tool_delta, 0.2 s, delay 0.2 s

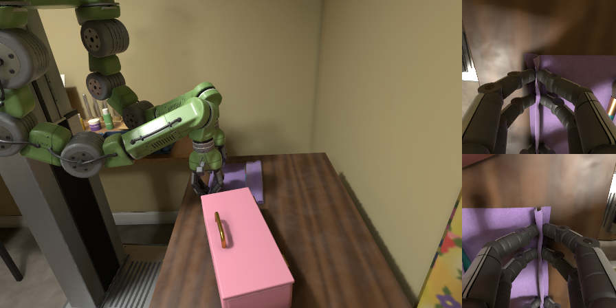R -98 496 700, 1 100 0, -100 1 5, 1, tips 18 -7 147, 18 10 147, -18 7 147, -18 -8 148. L -91 496 849, 1 100 0, 100 -1 -5, 0, tips 18 5 147, 18 -11 147, -18 -11 147, -18 8 147. Base. Camera 512, -3 47 88, 100 7 0

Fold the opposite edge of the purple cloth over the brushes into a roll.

R500501504499500500499t500528483i500463477m500464476r500539474 L500499503501500500500t500472483i500538476m500537477r500462475 B500500500
